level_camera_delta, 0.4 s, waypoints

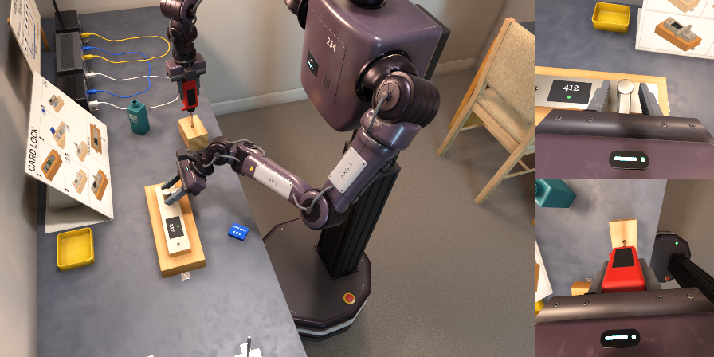R -204 851 1058, 0 100 0, 89 0 46, 42. L -236 963 738, -72 64 -25, -33 0 95, 44. Base. Camera 1066, 4 77 64, 100 -5 0

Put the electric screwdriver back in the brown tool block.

R500529500500500500490 L499500499500500500500 B500500500
